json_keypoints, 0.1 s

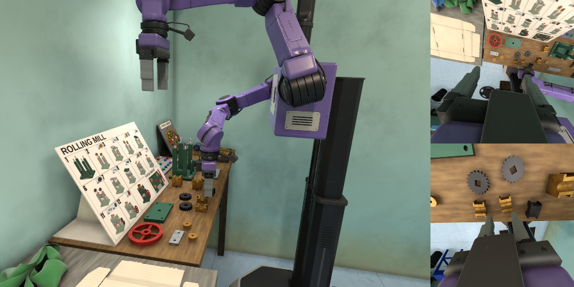R 345 177 55, 0 -1 -100, 16 -99 0, 40. L 470 352 426, 0 0 -100, 0 -100 0, 94. Base. Camera 214 1000 452, 13 -96 -25, -99 -15 4
{"right": {"points": [345.3, 177.2, 174.6, 340.4, 206.3, 54.5, 349.8, 146.8, 54.8]}, "left": {"points": [470.3, 351.7, 546.5, 470.4, 294.7, 426.5, 470.4, 408.7, 426.5]}, "base": [0.0, 0.0, 0.000]}

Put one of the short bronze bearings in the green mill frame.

{"right": {"points": [345.0, 176.7, 173.3, 340.3, 206.2, 53.3, 349.7, 146.7, 53.4]}, "left": {"points": [470.2, 351.3, 546.6, 470.3, 294.3, 426.5, 470.4, 408.3, 426.6]}}
